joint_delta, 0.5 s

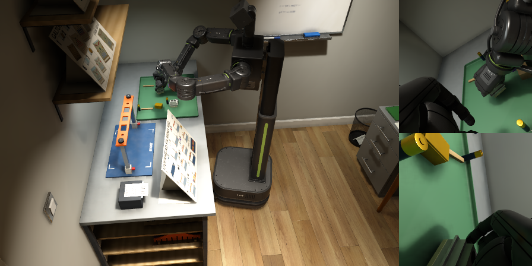R joints 86 22 -121 83 29 -46 52, 630 -96 46, 34 -40 -85, 77 64 0, 28, tips 12 10 104, 13 65 105, 6 37 55, -8 33 50, -18 33 46. L joints 96 38 -99 99 85 -48 14, 557 59 215, 0 0 -100, -65 76 0, 2, tips 12 -29 105, 15 -50 107, 5 -36 59, -9 -34 52, -18 -34 47. Torso joints 760. Base. Camera 30 1674 1386, 13 -71 -69, -99 -17 -2

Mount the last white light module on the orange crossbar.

R601528497577591475458485t501514498i501486497m500501498r500500498l500501498 L384467476485549581249527t500519500i498482498m500500503r500501502l501501503 B500500500
